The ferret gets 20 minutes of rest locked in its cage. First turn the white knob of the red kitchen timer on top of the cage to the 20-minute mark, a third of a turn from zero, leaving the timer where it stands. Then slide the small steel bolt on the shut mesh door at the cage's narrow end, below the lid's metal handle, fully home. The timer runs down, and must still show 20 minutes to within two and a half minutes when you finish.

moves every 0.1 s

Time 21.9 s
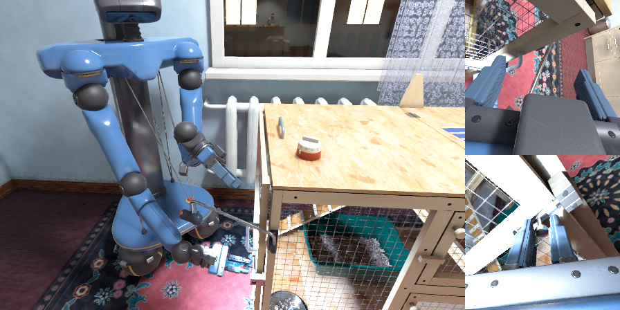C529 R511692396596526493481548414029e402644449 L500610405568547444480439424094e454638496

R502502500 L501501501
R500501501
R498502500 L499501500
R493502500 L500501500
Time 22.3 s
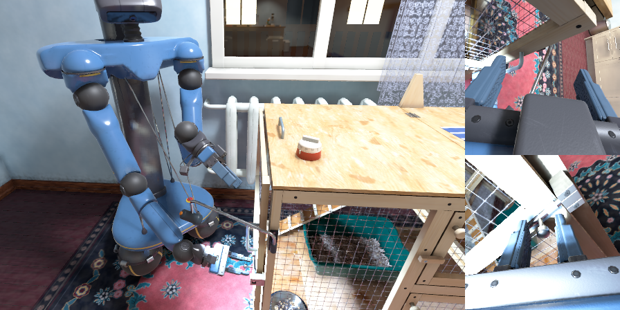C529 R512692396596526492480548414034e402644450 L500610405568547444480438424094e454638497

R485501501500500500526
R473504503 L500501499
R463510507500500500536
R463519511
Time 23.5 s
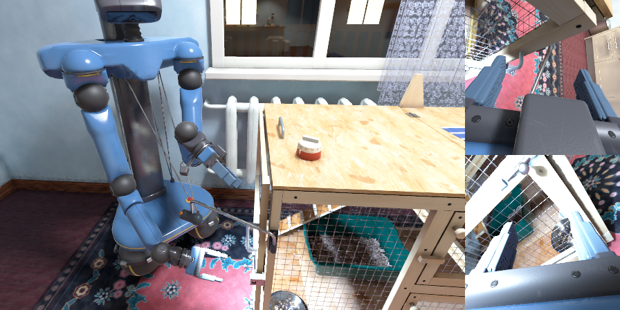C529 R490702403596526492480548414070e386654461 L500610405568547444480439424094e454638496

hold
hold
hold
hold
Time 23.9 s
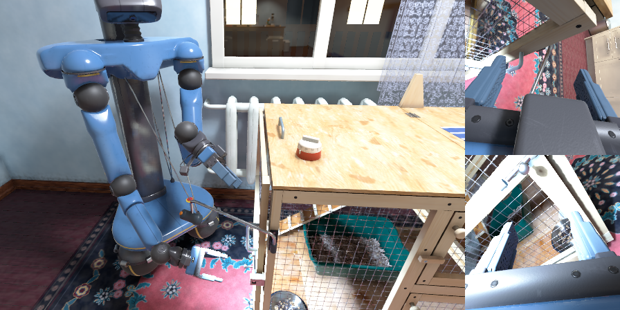C529 R490702403596526492480548414070e386654461 L500610405568547444480439424094e454638496

hold
hold
hold
hold
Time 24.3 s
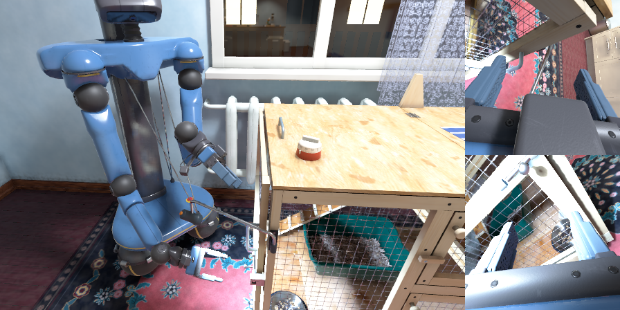C529 R490702403596526492480548414070e386654461 L500610405568547444480439424094e454638496

hold
hold
hold
hold
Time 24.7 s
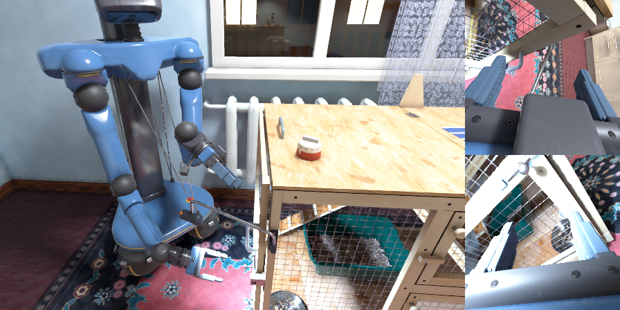C529 R490702403596526492480548414070e386654461 L500610405568547444480439424094e454638496

done
